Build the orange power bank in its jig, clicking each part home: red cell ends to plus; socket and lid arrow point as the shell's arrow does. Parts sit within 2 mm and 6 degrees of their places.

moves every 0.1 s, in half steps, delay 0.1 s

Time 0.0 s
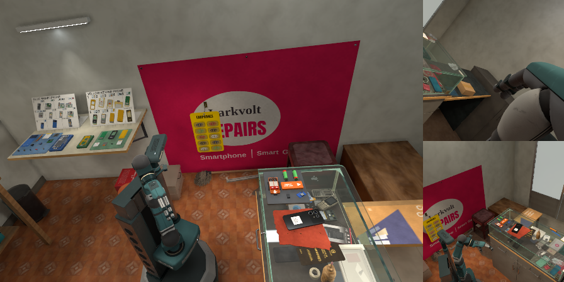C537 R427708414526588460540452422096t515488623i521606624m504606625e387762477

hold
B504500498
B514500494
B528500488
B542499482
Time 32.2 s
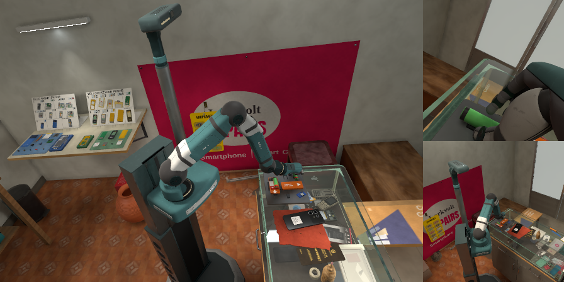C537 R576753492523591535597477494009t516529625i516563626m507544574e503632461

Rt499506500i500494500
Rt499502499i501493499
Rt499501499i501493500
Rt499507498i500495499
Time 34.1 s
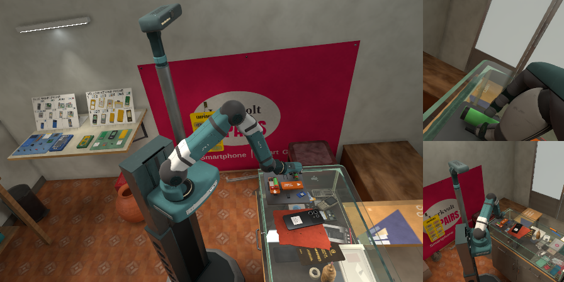C537 R575749492523591535597477494005t516532625i516559626m507544563e501629461

R433470477499500502500t501508498m500500501
R411484469498500504500
R405494468498500504500t501509498i501491497
R405500468498500504500t501510497i501490496
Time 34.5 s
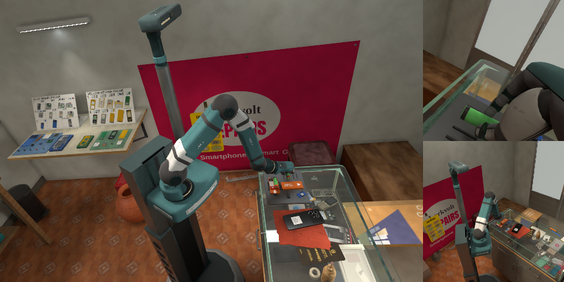C537 R559745486522591534598479494005t516532625i516559626m507544564e494620458

R408502470t502512497i502489496m500500499
R427506476t502513496i502488496
R450510485499500502500t502515496i502487496
R475510492t501513496i502488496
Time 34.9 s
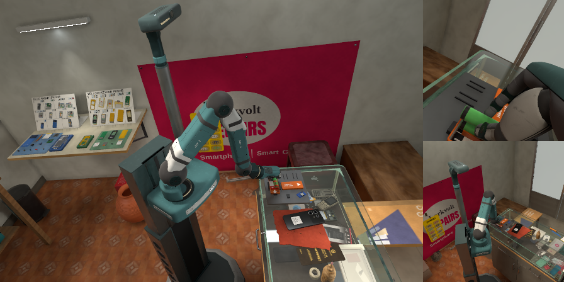C537 R544746481521592533598480494004t516532625i516559626m507544563e491618457

Rt501509498i501492498m500501499
Rt501507498i501493498m499500500
Rm500500501
R500500500
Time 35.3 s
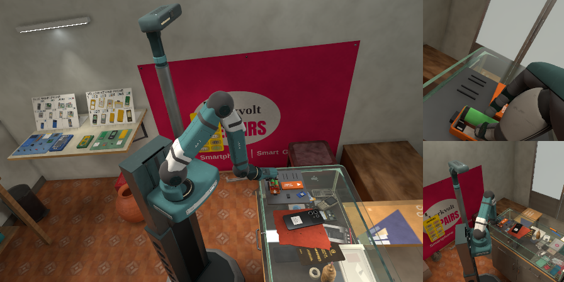C537 R543747481520592533598480494005t516532625i516559626m506545563e492618457

R498506499
R496512500
R497514501
R500512500
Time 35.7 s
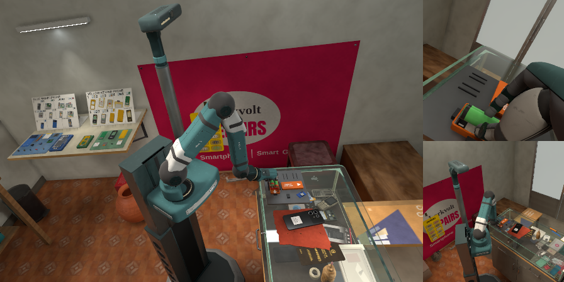C537 R543749481520592533598480495005t516532625i516559626m507545564e493619458

R500512500
R500508500
R501504503
R500502504
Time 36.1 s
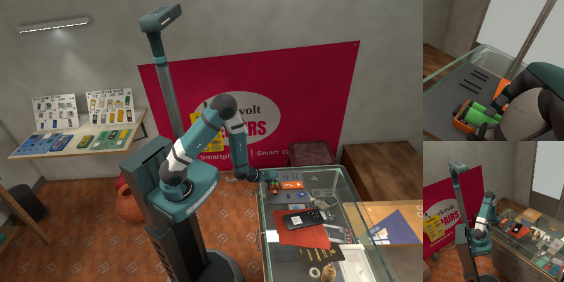C537 R543750481520592534598480495005t516532625i516559626m507545564e495621459

R500502504500500500500
R499502502
R500502500t501509498m500500501
R500504500i501492498
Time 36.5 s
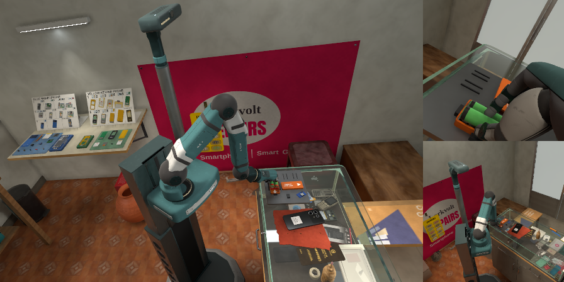C537 R543750481520592534598480495005t516531625i516558626m507545564e495621459

Rm499500500
Rt501511497i501491497m500500499
Rt502513496i502490496m500500498
Rt502514496i502489496
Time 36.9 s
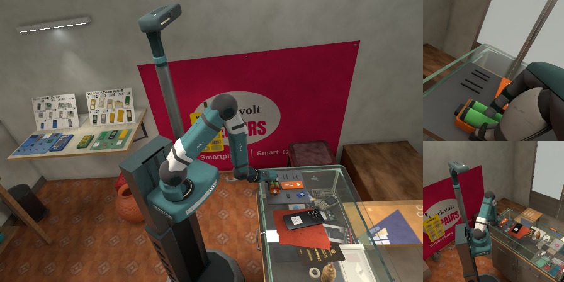C537 R543751481520592534598480495005t516531625i516558625m507545564e495622459

Rt501511497i501492497
Rt500503499i500497499m500500501
Rt500498500i500501500
Rt500496500i500503500
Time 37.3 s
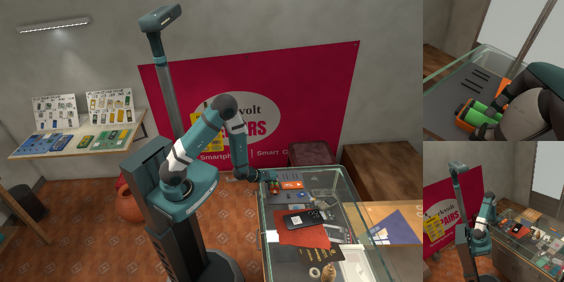C537 R543751481520592534598480495007t516530625i516558625m507545564e495622459

Ri499504500
hold
hold
R500498500t500498500i499504501
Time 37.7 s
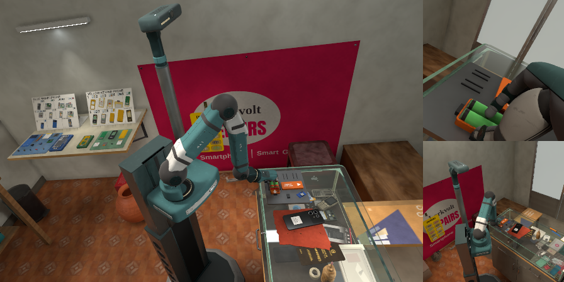C537 R543751481520592534598480495009t516528625i516559625m507545564e495622459

R500498500499500502500
R502496501497500512500t500501500i499504501
R506492501494500522500t500501500i499504501
R506490501492500527500i499505501
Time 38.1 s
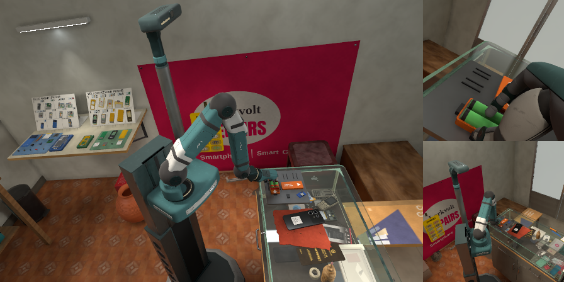C537 R543750482513594532599488495010t516528625i516561625m507545564e492619458

R506492501492500525500
R503494499494500517500
hold
hold
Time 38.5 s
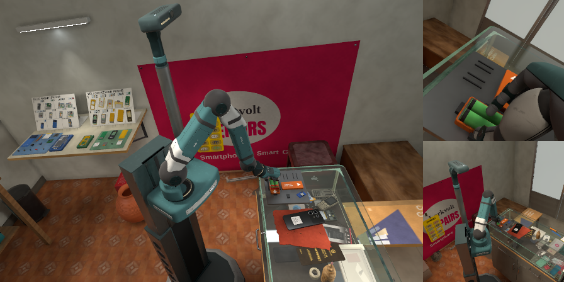C537 R543749481502596528600500495012t516528625i515564626m507545564e489615457

Ri500499500
Rt499507500i501493500m499499510
R500502500
Rt499507499i501492499
Rt500507499i501492499
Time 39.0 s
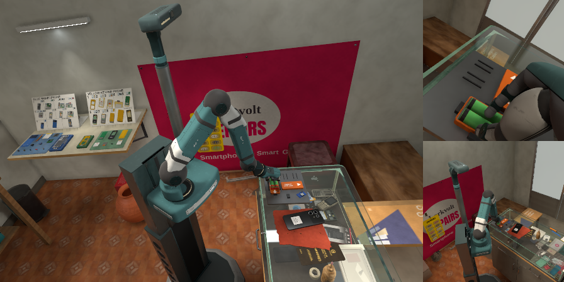C537 R543749481502596528600500495001t515535625i516557626m506544574e489615457

hold
Rt500504500i500495500
Rt500503500i500497500
Rt500504500
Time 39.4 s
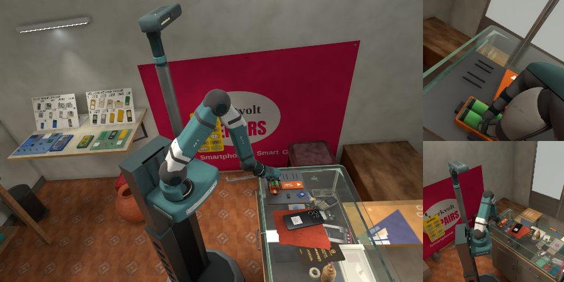C537 R543749481502596528600500495000t515539624i516552626m506544574e489615457

Rt500505500
Rt500503499i501495499
R500502500t500504498i501494498m500500497
hold
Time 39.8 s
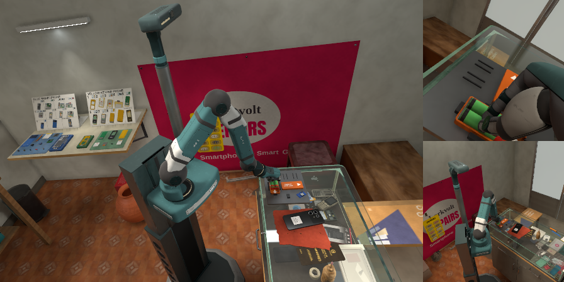C537 R543749481502596528600500495000t515539624i517551625m506544573e489615457

R500502500m500500497
R500506500m500500497
R500512500
R498516499
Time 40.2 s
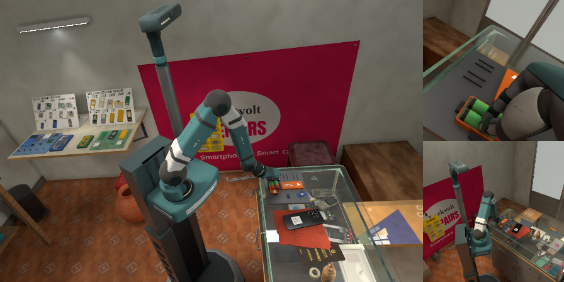C537 R544750481502596528600499495000t515539624i517550625m506544570e490616457

R496520498t501508498i502492497
R496522498
R496524500i501492497m500500499
hold
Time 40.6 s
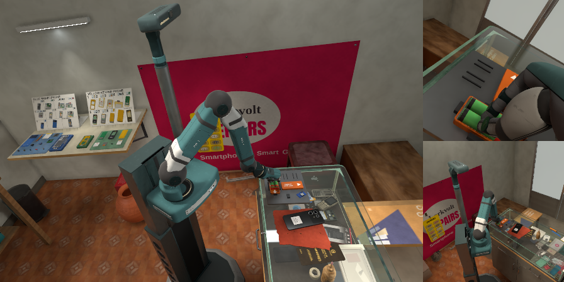C537 R544750481503596528600498495000t516539625i518550625m506544569e491617457

hold
R496516500
R496506500
R496498500
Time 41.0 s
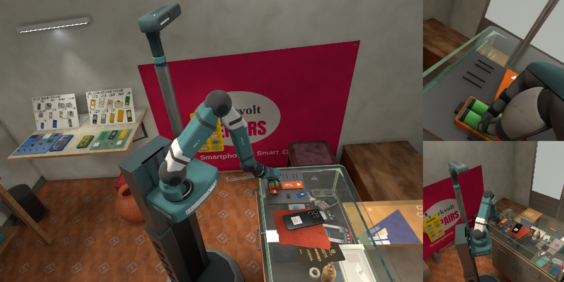C537 R544750481502596528600499495000t515540624i517551625m506544568e490616457

R496488498
R498480499
R500476500
R500484500t501509497i502491497m500500499
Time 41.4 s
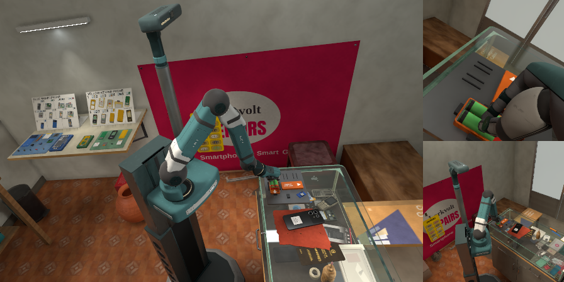C537 R543747481502596528600500495000t515540624i517550625m506544568e487614456

Rt501510497i502490497m501500498
Rt501511496i502489496m501500497
Rt501512496i501488495
Rm500501498
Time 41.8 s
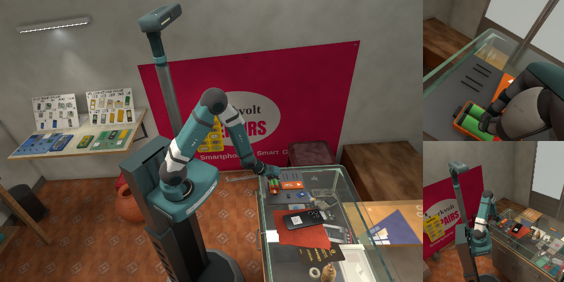C537 R543746481502596528600500495000t515540624i517550625m507544566e486613456

Rt501506498i500498499
Rt500486503i498520504m500500502
Rt499469503i497543502m500499506
Rt500456501i499547500m500498508
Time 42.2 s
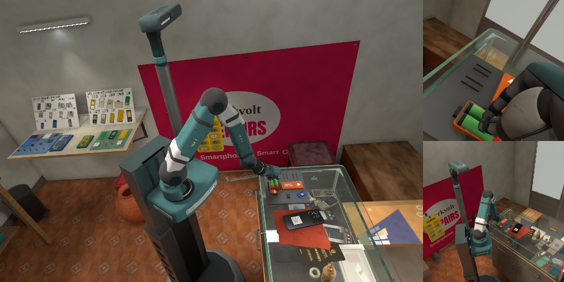C537 R543746481502596528600500495011t514530627i515568628m507544567e486613456

Rt501464498i499538495m500498505
Rt501472495i501520495m499500504
hold
hold
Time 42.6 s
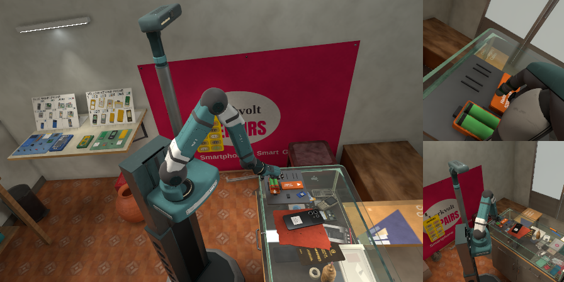C537 R543746481502596528600500495069t515491624i515605624m506543573e486613456

Rt500497499
R500498500t500508501i500492502
R510490494496498498500t500516501i500481498
R522482486491492496500t500516499i500482497
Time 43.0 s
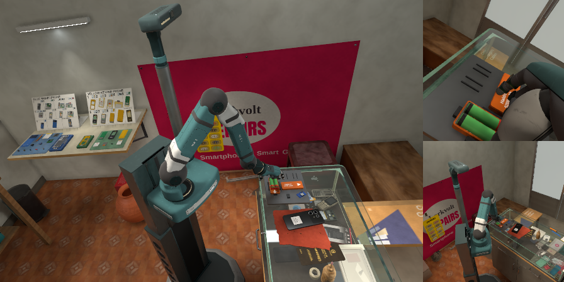C537 R544745481502596527600499496060t515495624i515597625m506543574e486613456

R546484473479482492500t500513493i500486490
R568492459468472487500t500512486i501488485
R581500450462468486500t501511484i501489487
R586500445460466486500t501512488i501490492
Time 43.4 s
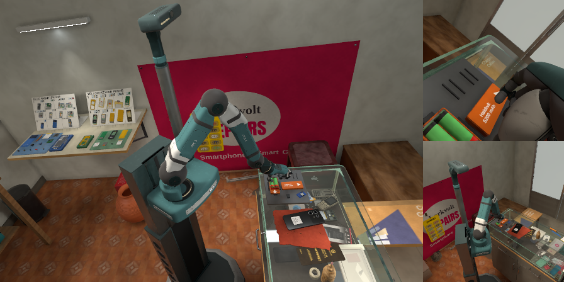C537 R556744473506599509599493514032t516513612i516577610m506543574e488614452

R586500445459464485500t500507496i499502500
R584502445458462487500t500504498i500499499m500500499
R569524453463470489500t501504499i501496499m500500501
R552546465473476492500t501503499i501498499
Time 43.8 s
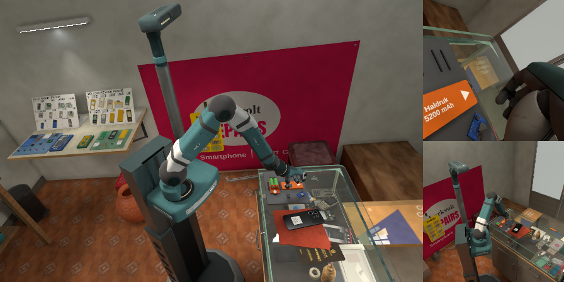C537 R574747461516597481591493541022t517521607i517573607m506543574e495620449

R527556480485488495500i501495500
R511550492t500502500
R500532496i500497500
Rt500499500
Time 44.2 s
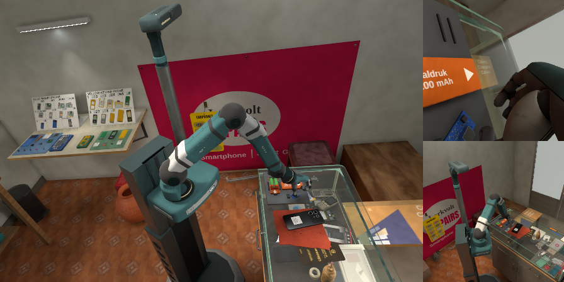C537 R577755459518596478589493545018t517523606i517570608m506543575e502627449

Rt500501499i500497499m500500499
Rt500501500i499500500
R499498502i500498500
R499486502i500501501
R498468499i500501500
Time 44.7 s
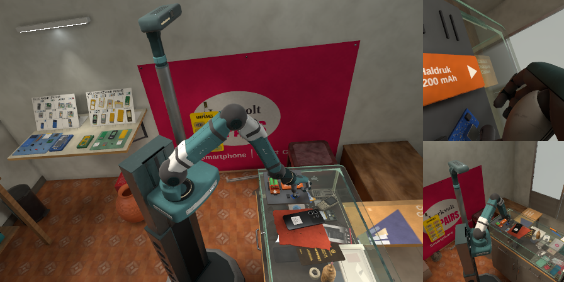C537 R577755459519596478589493545017t517524606i517568607m506543574e502627449

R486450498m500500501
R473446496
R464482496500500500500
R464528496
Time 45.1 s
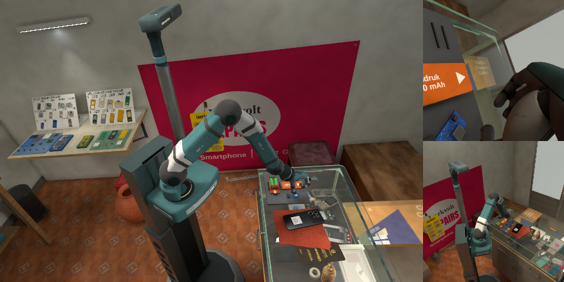C537 R573745459519596478589493545017t517524606i517570607m506543574e496620448

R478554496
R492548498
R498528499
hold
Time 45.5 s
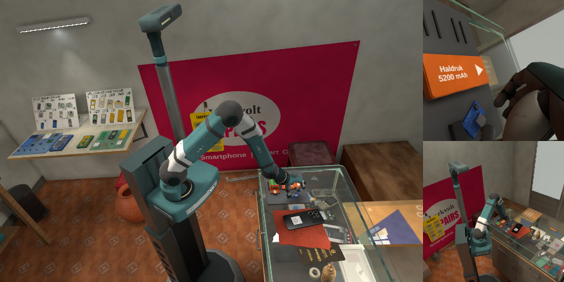C537 R569755458519596478589493545017t517524606i517570607m506543575e500625449

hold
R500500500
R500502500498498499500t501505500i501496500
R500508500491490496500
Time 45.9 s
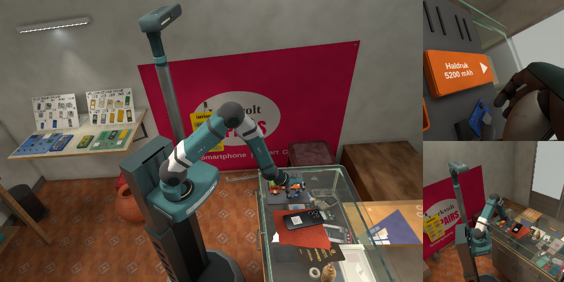C537 R569755458519596478589493545016t517525606i517569607m506543575e500625449

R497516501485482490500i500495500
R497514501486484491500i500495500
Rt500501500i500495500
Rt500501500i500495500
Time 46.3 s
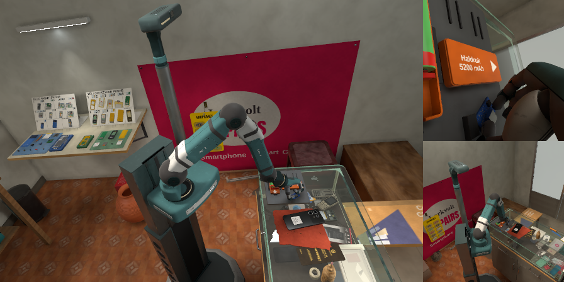C537 R569757458526592472584493554009t518530606i518563608m506543575e502627450

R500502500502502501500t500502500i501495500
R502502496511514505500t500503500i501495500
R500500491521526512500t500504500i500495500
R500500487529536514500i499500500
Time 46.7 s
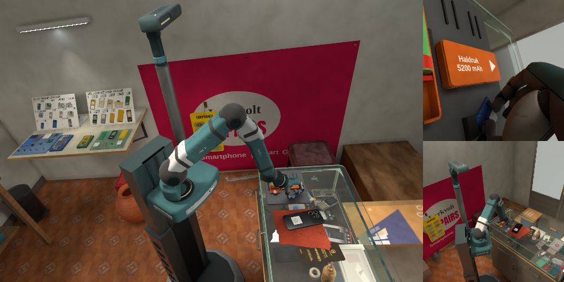C537 R569757458520595477589493546004t517532606i518559608m506543575e502627449

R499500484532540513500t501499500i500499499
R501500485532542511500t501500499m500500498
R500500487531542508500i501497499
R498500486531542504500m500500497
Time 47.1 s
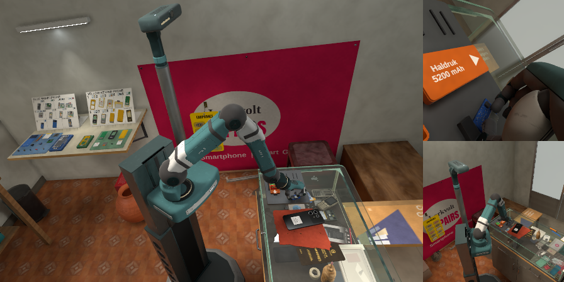C537 R569758456508600495598493517004t518532606i518558608m506543573e502626446

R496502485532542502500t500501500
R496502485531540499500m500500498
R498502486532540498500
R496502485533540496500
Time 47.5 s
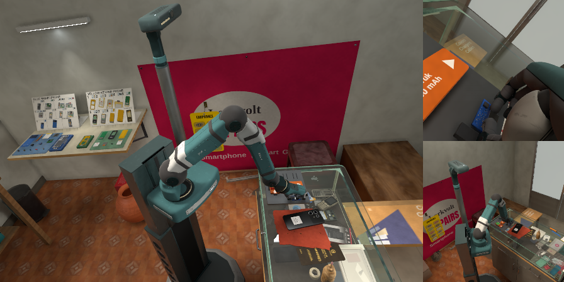C537 R568758454510598516599493486003t518533606i519558608m506543571e502626444

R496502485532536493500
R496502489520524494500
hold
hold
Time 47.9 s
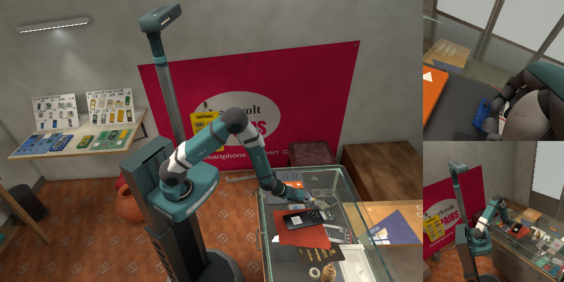C537 R568757453517594528594493467003t518533606i519558608m506543571e503627443

hold
Ri500499500
Rt500499500i500501500
Rt500496501i500503500
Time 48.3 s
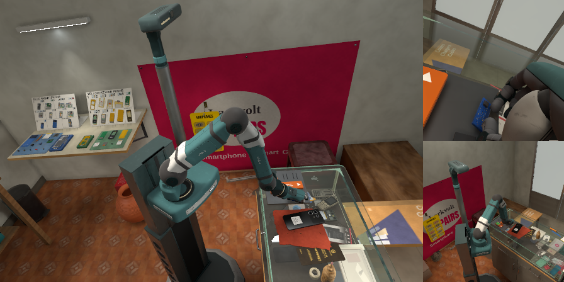C537 R568757453517594528594493467003t518533606i519559608m506543571e503627443

R500502500t500494501i500505500
R500500500t499493500i499508499m500500502
Rt499495500i499506500
Ri499503500m500500503
